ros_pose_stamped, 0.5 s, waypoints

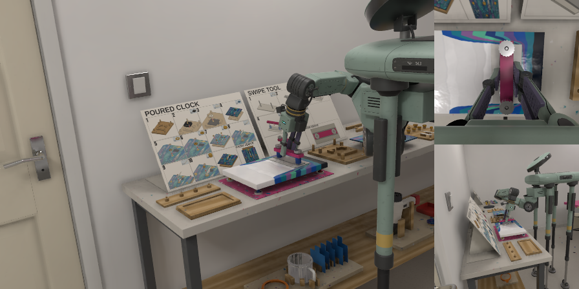R 513 141 85, 34 0 -94, 1 -100 1, 23. Base. Camera -660 1100 539, 83 -48 -26, -52 -85 -9
pose: {position: {x: 0.5130, y: 0.1408, z: 0.0849}, orientation: {x: 0.985, y: 0.004, z: 0.173, w: 0.003}}
gripper: {position: 0.0227}
base: {forward: 0.0000, left: 0.0000, turn_left: 0.000}

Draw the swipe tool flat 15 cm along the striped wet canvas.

pose: {position: {x: 0.5130, y: 0.1342, z: 0.0849}, orientation: {x: 0.985, y: 0.003, z: 0.170, w: 0.003}}
gripper: {position: 0.0000}
